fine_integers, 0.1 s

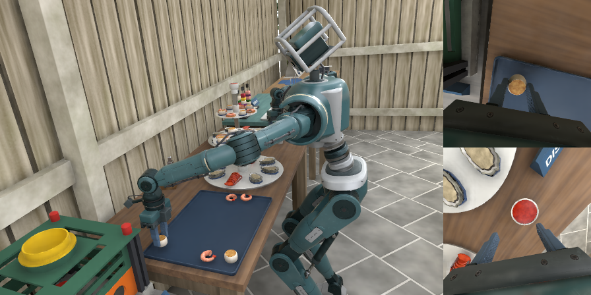R 276 -377 869, 1 1 -100, -70 -71 -2, 78. L 437 604 823, 1 0 -100, 1 -100 0, 38. Base. Camera -142 1332 1446, 39 -85 -35, -92 -38 -10
27561,-37727,86879,-28901,11892,-14,7800,43696,60432,82260,31366,187,219,3765,0,0,0

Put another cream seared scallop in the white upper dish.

27558,-37734,86877,-28899,11890,-16,7800,42728,56551,84651,31358,645,213,3503,0,-1,0
